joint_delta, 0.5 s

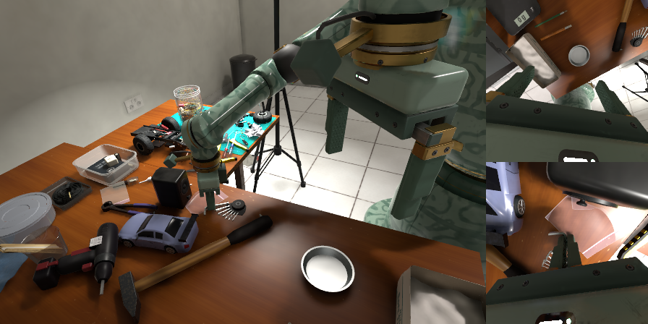R joints 84 9 -70 41 84 -88 62, 706 -148 14, 7 0 -100, -10 -100 -1, 4. L joints 119 42 -84 109 138 -121 109, 547 177 307, 0 0 -100, 0 -100 0, 110. Torso joints 88. Camera 729 372 495, -18 -80 -57, -96 28 -8

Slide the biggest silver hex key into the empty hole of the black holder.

R498504500509499498505496 L500500500499500500500500
